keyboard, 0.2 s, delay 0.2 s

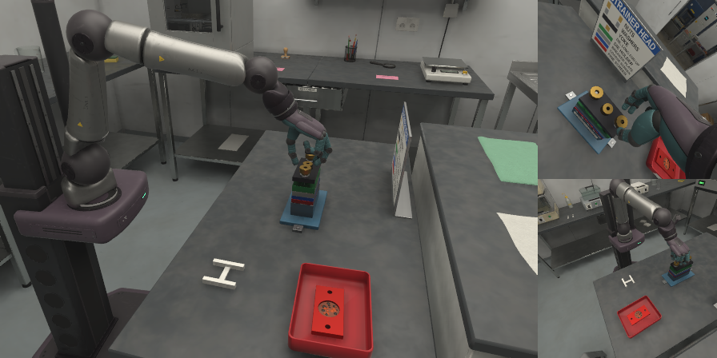R 95 407 823, 0 100 0, 100 0 7, 35, tips 15 22 124, 24 72 125, 6 72 125, -10 40 66, -21 39 59. Base. Camera 573, 1 49 87, 100 -1 0

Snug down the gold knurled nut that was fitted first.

> f3 w1 x1
